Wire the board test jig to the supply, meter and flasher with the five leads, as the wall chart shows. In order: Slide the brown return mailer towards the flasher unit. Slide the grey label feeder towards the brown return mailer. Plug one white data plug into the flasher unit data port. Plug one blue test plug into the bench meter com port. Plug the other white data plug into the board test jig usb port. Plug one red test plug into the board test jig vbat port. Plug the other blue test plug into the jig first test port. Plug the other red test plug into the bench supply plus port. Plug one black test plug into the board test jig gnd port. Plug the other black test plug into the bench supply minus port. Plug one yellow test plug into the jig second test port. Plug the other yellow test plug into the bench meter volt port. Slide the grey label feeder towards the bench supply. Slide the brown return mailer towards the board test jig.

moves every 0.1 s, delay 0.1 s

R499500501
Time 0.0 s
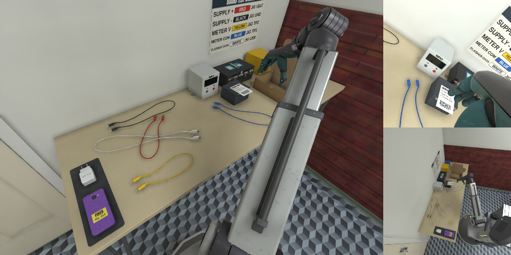C544 R573586407500600501456499590093t515490622i521603619m504605623r487605619l472601598e578550364 E474545

R499499501
R499495501e500495500
R499490501e500490500
R499486501e500485500
R499482501e500481500
R500477501e500477500
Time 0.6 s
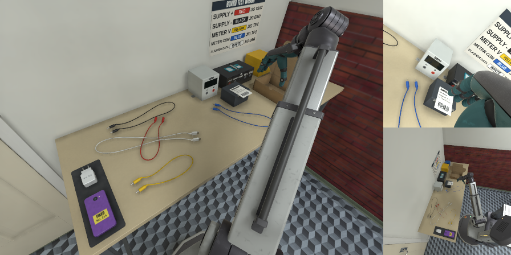C544 R578583408500600501457499590093t515490622i521603619m504605623r487605619l472601598e583546366 E474545

R500474501e500474500
R499475501e500475500
R499478501e500478500
R499480501e500480500
R499480501e500480500
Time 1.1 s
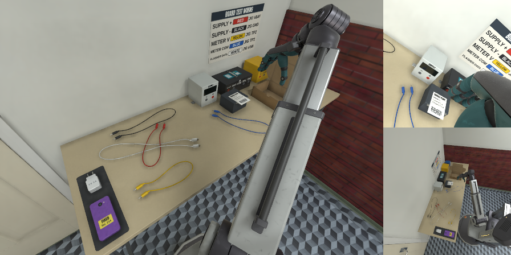C545 R574584408500600501457499590093t515490622i521603619m504605623r487605619l472601598e580548365 E474545

R499479501e500479500
R499478501e500478500
R499478501e500478500
R499478501e500478500
R499479501e500478500
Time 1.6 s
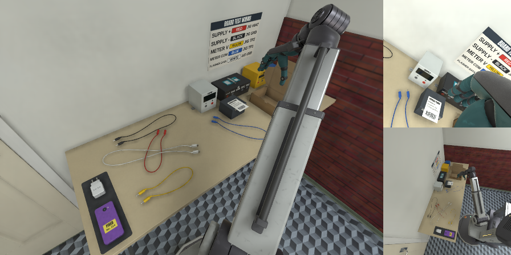C545 R576584408500600501456499590093t515490622i521603619m504605623r487605619l472601598e581547365 E474545

R499479501e500478500
R499479501e500478500
R499477501e500477500
R499477501e500476501
R499477501e500477501
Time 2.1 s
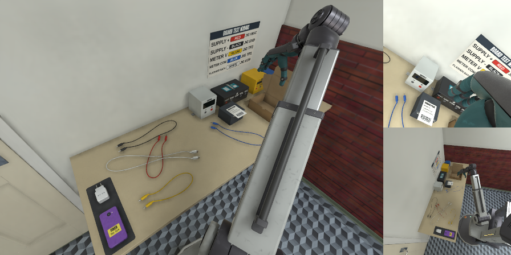C545 R575585406500600501457499590093t515490622i521603619m504605623r487605619l472601598e580549363 E474545

R499477502e500477501
R499478502e500478501
R499479501e500479500
R499480501e500480500
R499483501e500482500
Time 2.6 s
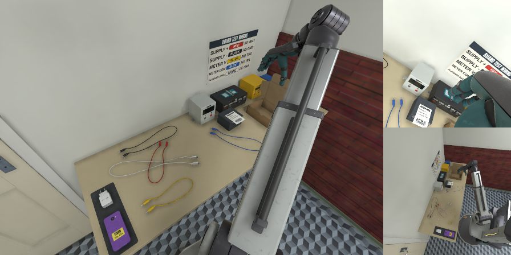C545 R577585403500600501458499591093t515490622i521603619m504605623r487605619l472601598e582547360 E474545

R499487501e500486499
R499492501
hold
R499498501
hold
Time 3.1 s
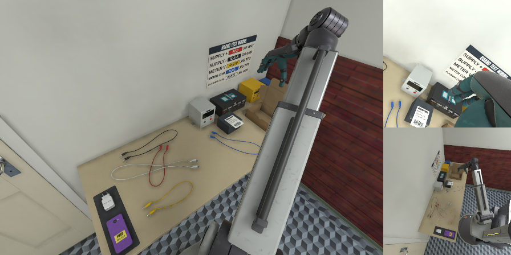C544 R573582412500600501457499590093t515490622i521603619m504605623r487605619l472601598e578546370 E474545

hold
hold
E509500
E532502
E562504
E585505
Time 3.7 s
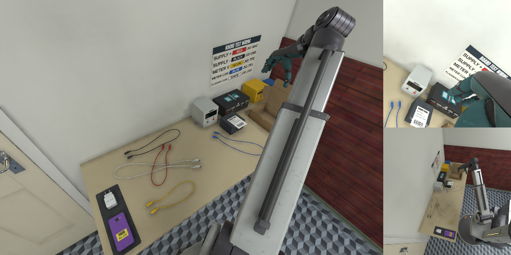C544 R576582411500600501459499591093t515490622i521603619m504605623r487605619l472601598e581545368 E477545

E588505
E569504
hold
hold
hold
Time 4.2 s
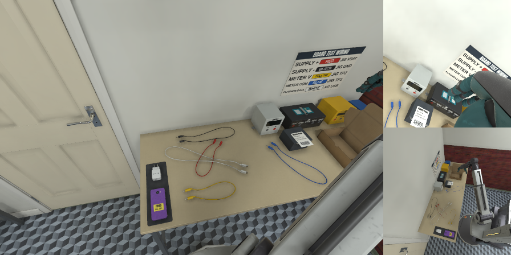C546 R640585365500600501496499600093t515490622i521603619m504605623r487605619l472601598e628548324 E499546

hold
hold
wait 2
R498505506500503500500t500503500i500497501m500497500r500497500l500498501
R495510510500506500500t500507500i500494502m500493500r500493500l500495503
R492516516500509500500t500510500i500491503m500490500r500490500l500493504
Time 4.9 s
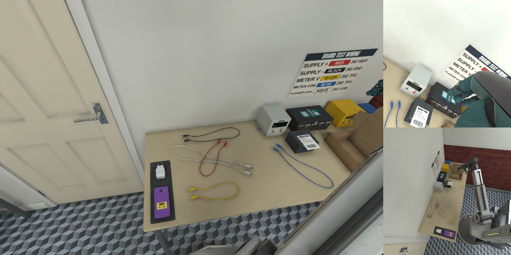C546 R645586361500600501501499600093t515491622i521603619m504604623r487605620l472601599e631549320 E500546

R490521521500513500500t500511500i500490503m500489500r500490500l500494503
R487527527499516500500t500511500i500490502m500489500r500490500l501493503
R485530529499518499500t500511500i500490501m500489500r500490500l501492503
R486528527500517499500t500510500i500489501m500489500r500489500l501491503
R488523522501514500500t500507500i500489500m500489500r500489500l500491503
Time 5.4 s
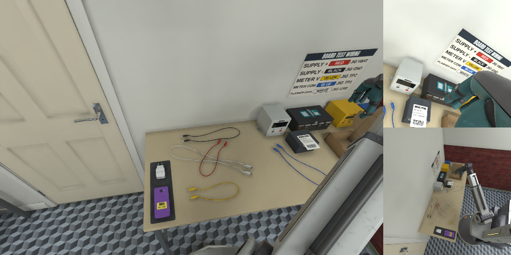C546 R639598372500600499527500596066t515507622i521588623m504588623r488589620l472590604e619560330 E500546

R492516516501510500500t500506500i500489500m500489500r500489500l500490502
R495510511500506499500t500505500m500495500r500495500l500491502
R498505506500503499500t500506500i500497500m500496500r500495500l500497501
R499502502t500501500i500499500m500499500l500498500
Rt501507498i500493499m500495499
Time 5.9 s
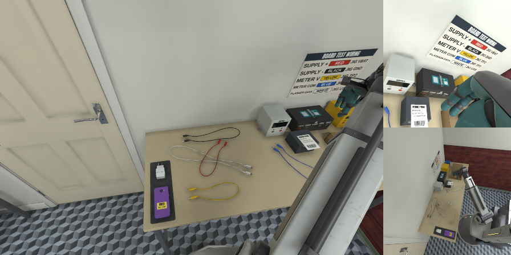C546 R635606380500600500542500591043t515517622i521574623m504575623r488576620l472577607e612567336 E500546

Rt500498500i500499500m500499500l500499500
Rt499500500l500499500
Rt500502500i500501500m500501500
R500500502t501519496i499492499m500495499
R500500503t500502500i500501500m500501500l501498500
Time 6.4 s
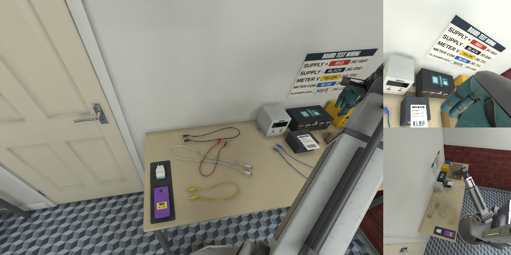C546 R635606379501600500542499591038t515520622i521572623m504573623r488573620l472575607e612567335 E500546

Rm500501500
hold
hold
hold
B500498500
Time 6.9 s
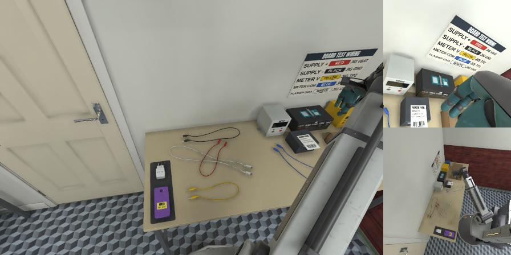C546 R635606380501600500542499591035t515522622i521573623m504573623r488573620l473573607e612567336 E500546

B499492500
B498484500
B498475501
B497467501
B496460500
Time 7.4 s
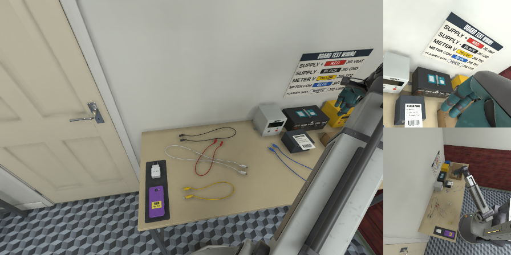C546 R638605376501600500542499591036t515522622i521573623m504573623r488573620l473573607e613566332 E500546

B496454501
B495448501
B494444501
B494441501
B495439501
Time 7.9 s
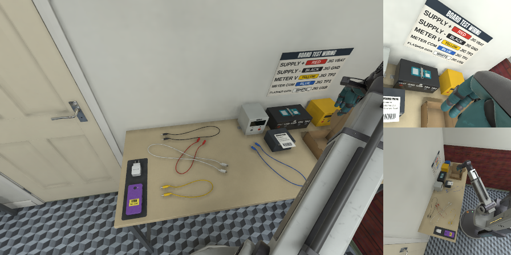C547 R642607372501600500543499591036t515522622i521573623m504573623r488573620l473573607e615568328 E500546

B495438501
B494440501
B494442501
B495445501
B495450501
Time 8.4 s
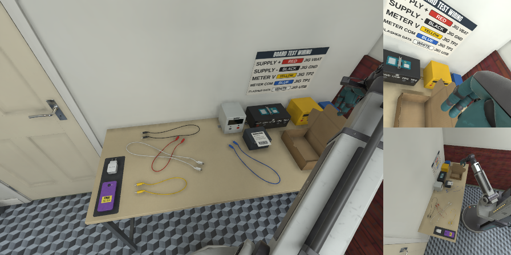C546 R634607379501600500543499590036t515522622i521573623m504573623r488573620l473573607e608568336 E500546

B496456501
B497463501
B497471501
B497479500
B499487500
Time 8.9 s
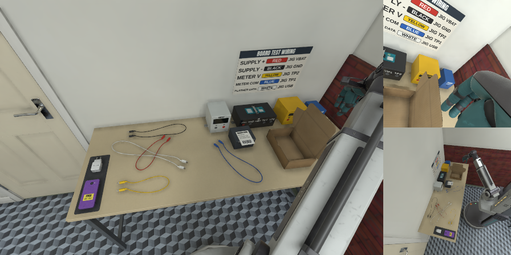C545 R633604375501600500543499590036t515522622i521573623m504573623r488573620l473573607e608565332 E500546

R498500501
hold
hold
hold
hold
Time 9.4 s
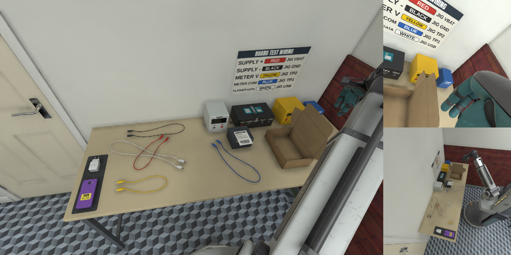C546 R635605379501600500542499591036t515522622i521573623m504573623r488573620l473573607e612566335 E500546

hold
hold
R498507504500502500500
R496516508500505500500
R494526512500508500500
R493535516500510500500
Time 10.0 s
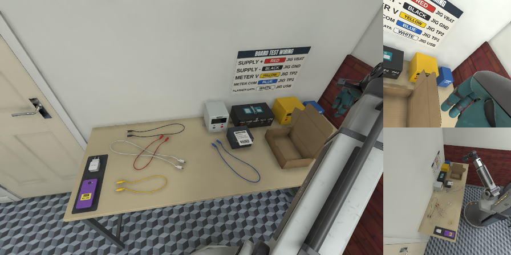C546 R634608380501600500546499589036t515522622i521573623m504573623r488573620l473573607e610569336 E500546

R491544520500513500500
R489549523500515500500
R488551524500516500500
R488552523500516499500
R489552523500516499500
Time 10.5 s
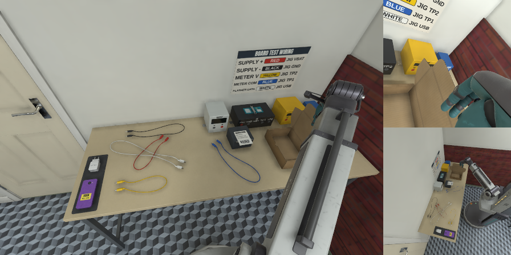C546 R629632390500600500566500575036t515522622i521573623m504573623r488573620l473573607e601588346 E500546

R489552524500516500500
R489552524500516500500
R488552523500516499500
R488551523500516499500
R489550522500515500500
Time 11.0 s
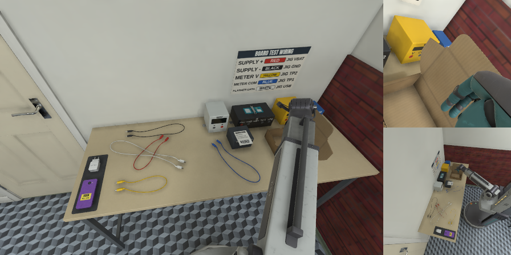C546 R623658401500600500584500555036t515522622i521573623m504573623r488573620l473573607e591612362 E500546

R491544520500513500500
R492536516500511500500
R494526511500508500500
R496516508500505500500
R499507504
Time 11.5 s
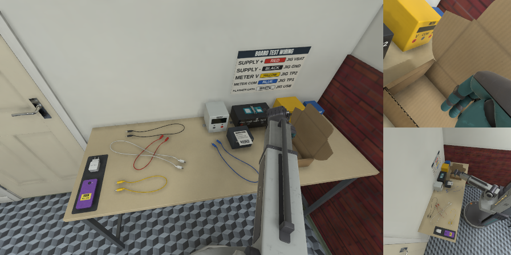C546 R618683412500600500595500531036t515522622i521573623m504573623r488573620l473573607e585630376 E500546

hold
R500500500
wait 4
R501500500
hold
hold
hold
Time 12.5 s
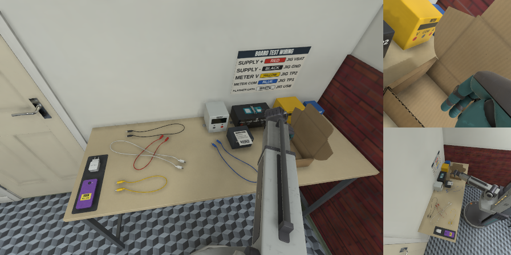C546 R617685412500600500595500530036t515522622i521573623m504573623r488573620l473573607e585632377 E500546

R500510501
R500520501
R500527501
R500530500
R501526500
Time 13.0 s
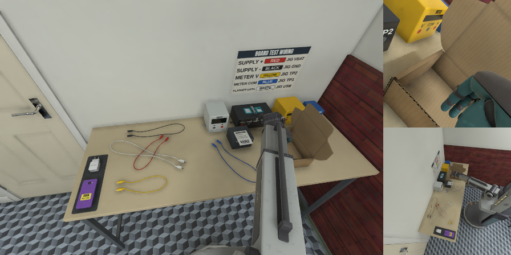C546 R617694413500600500595500530036t515522622i521573623m504573623r488573620l473573607e585638377 E500546

R501520500
R500511501
hold
hold
Rt500502500i500499500m500499500r500497500l499494501
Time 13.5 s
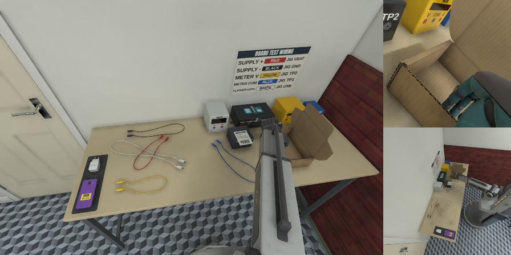C546 R617701412500600500595500530036t515522622i521573623m504573623r488573620l473573607e585645377 E500546

Rt500505500i500495500m500496500r500494500l499491501
Rr500494500l500494500
Rt500504500i500495500m500496500r500494500l500501500
Rt500504500i500495500m500496500r500494500l500501500
Rt500504500i500495500m500496500r500494500l500496500
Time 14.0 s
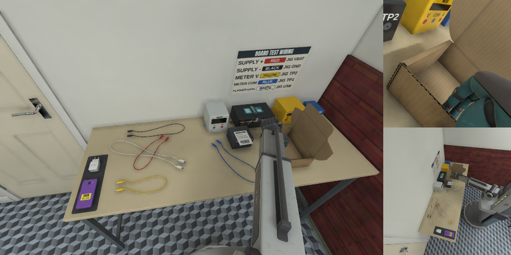C546 R617701412500600500595500530026t515527622i521567623m504568623r488566620l472568608e585645377 E500546

Rt500504500i500495499m500496500r500494500l500501500
Rt500504500i500495499m500496500r500494500l500501500
Rt500504500m500496500r500494500l500498500
Rt500504500i500499500m500496500r500494500l500493500
Rt500505500m500496500r500495500l500500499
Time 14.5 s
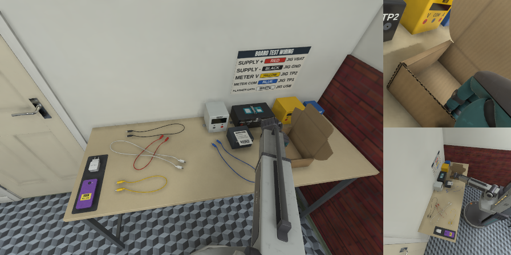C546 R617701412500600500595500530013t515533622i521560622m504562623r488556620l472565608e585645377 E500546

Rt500505500m500496500l500499500
Rt500505500i500499500m500496500l500497500
Rt500505500m500496500l500492499
Rt500505500m500496500l500491499
Rt500499500i500496499m500496500
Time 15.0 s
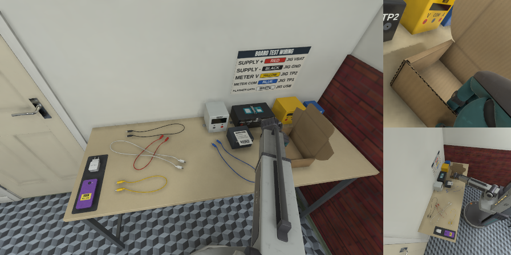C546 R617701412500600500595500530003t515539622i521560622m504555623r488552620l472558608e585645377 E500546

Ri500495499m500496500
Rm500501500
Ri500497500
Rt500502499i500501500m500499500r500499500
Rt500508497i500498499m500496499r500497500l501497499
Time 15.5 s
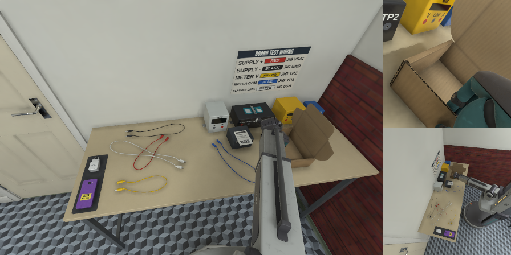C546 R617701412500600500595500530003t515537622i521555621m504554623r488552620l472554607e585645377 E500546

Rt501513495i499494498m500495498
Rt502516494i499492498m500495498
R502500500
R508500499t501514495r500497499
R517500498
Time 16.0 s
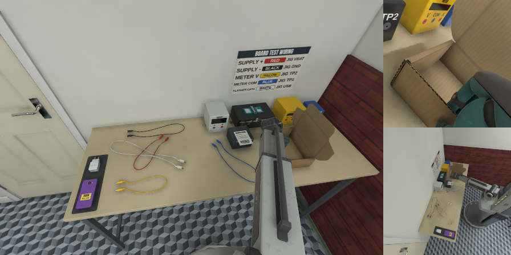C546 R618701412500600500595500530000t516540622i521555621m503552623r487550620l473550606e585645377 E500546

R526500498t501514494
R531500497r501499499
R534500496
R535500496
R535500497r500497499
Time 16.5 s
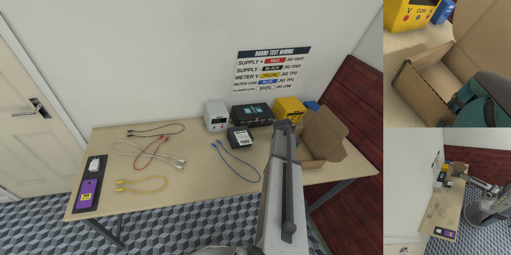C546 R633701411500600500595500530000t515540622i521555621m503552623r488549620l473550606e597645376 E500546

R535500496
R535500496
R534500496
R534500496r501499500
R535500496
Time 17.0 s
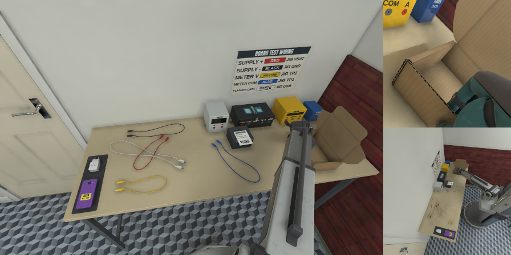C546 R653701408500600500595500530000t515540622i521555621m503552623r487548620l473550606e614646376 E500546

R535500497500499500500
R534500497
R535500496
R535500496
R534500496
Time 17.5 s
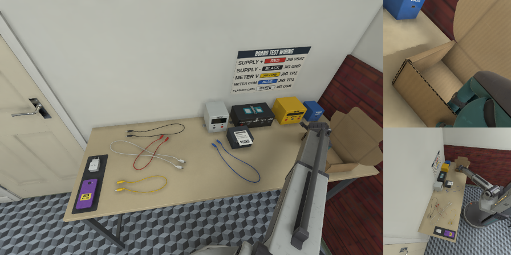C546 R672701406499600500595501531000t515540622i521555621m503552623r488549620l473550606e631646375 E500546

R534500496
R534500496
R534500497
R534500497
R531500497
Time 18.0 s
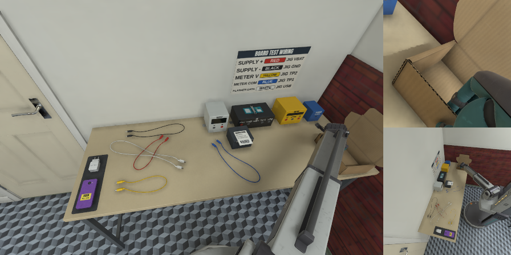C546 R689701404499600500595501531000t515540622i521555621m503552623r488549620l473550606e648646374 E500546

R525500497
R517500498t500510495i500495498r500499499
R508500499t500504499i500498500m500499500r500500499
Rt500499500i500501500m500501500r500501500
Rl500501500
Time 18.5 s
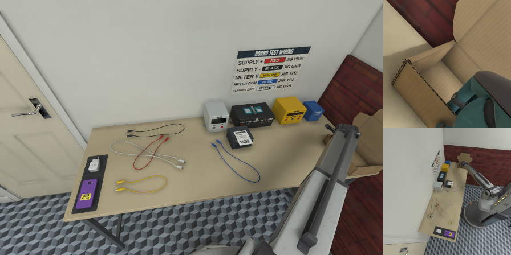C546 R701701403500600500595501531000t515539622i521555621m503552623r488549620l473550606e659646373 E500546

Rm500501500r500501501l500502500
Rt500499500i500501500m500501500r500502500
Rt500497500i500503501m500503500r500503500l500503501
Rt500493500i500507502m500509500r500506500l499508501
Rt500491500i500510502m500512500r500514500l499511501
Rt500490500i500510501m500512500r500516500l500512501
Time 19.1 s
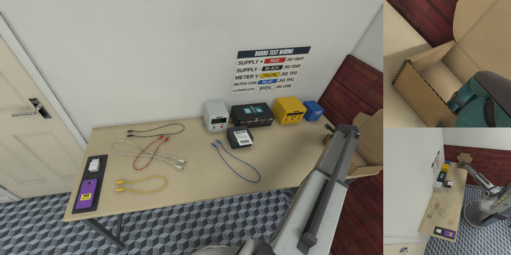C546 R701701403500600500595500531008t515535622i521559622m503557623r488553620l472555607e659646373 E500546

Rt500494500i500506500r500511499l499511501
Rr500506499l501508500
Rm501501500
Rl501502500
R500498501
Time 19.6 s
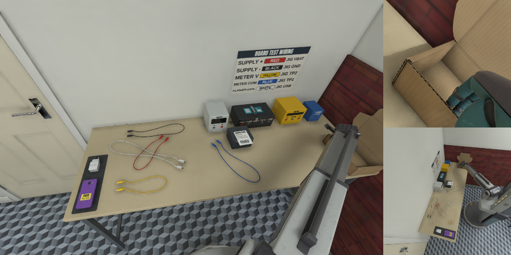C546 R701701403500600500595500531027t515526622i521569623m504569623r488569619l472571608e658646373 E500546

R500490501
R499481500
R499471500
R500465501
R499470501
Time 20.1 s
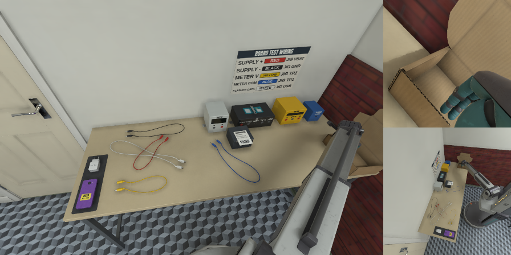C546 R701696403500600500595500531028t515526622i521569623m504569623r488569619l473571608e658639373 E500546

R499478501
R500489501
R500496501
hold
hold
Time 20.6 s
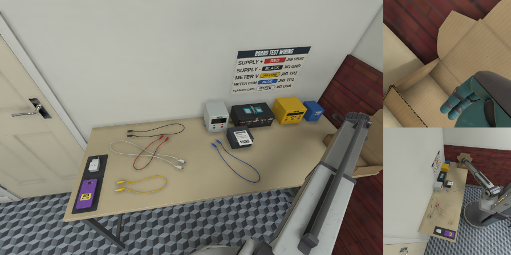C546 R701684403500600500595500531028t515526622i521569623m504569623r488569619l473571608e658631373 E500546

hold
Ri500501500
Rt499493502i501511500m500505500r500501500
Rt499472503i501532496m499521500r499512501l499505499
Rt498454495i500546487m499544492r499533497l498517496
Rt500449484i500543481m500549485r500544491l495536486
Rt499464481i500531480m500538482r501545482l496542475
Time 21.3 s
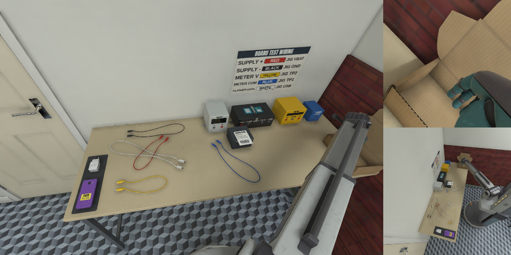C546 R701684403500600500595500531093t514491623i521608616m503601620r487592619l471583606e658631373 E500546

Rt501481486r501530485l497532475
Rt501494493m500510493l500517483
Rt501498497m500505496r500507494
R498500501t501501500i500497503m500499502r500497502l502501499
R490499502t500504502i500494505m500495504r500494505l502497504
